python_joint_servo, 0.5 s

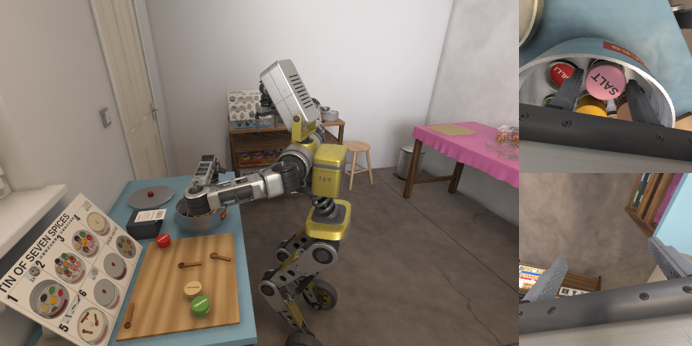R joints 143 72 -109 111 -64 113 -107, 330 -340 1077, 0 0 -100, 53 85 0, 110. L joints 80 39 -83 108 -97 93 -43, 413 134 847, 0 0 -100, -93 37 0, 58. Torso joints 328. Base. Camera -204 1027 1508, 36 -83 -43, -92 -38 -4
right.servo_j([2.487, 1.258, -1.906, 1.934, -1.111, 1.974, -1.865])
right.gripper.move(0.110)
left.servo_j([1.399, 0.682, -1.448, 1.890, -1.691, 1.625, -0.757])
left.gripper.move(0.058)
torso.move(0.328)
base.move(0.000, 0.000, 0.000)

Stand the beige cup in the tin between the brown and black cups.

right.servo_j([2.488, 1.257, -1.905, 1.935, -1.110, 1.974, -1.863])
left.servo_j([1.481, 0.763, -1.373, 1.959, -1.581, 1.717, -0.741])
